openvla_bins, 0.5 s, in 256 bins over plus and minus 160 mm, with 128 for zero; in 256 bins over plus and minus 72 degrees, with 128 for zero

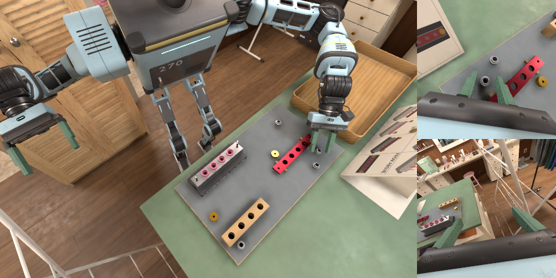R -388 44 526, 52 85 2, -84 52 -18, 110. L 383 33 731, -7 95 31, -99 -11 12, 40. Base. Camera 702, -5 -52 -85

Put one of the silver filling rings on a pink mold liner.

128 128 128 128 128 128 255 128 131 132 128 128 128 94 128 128 128
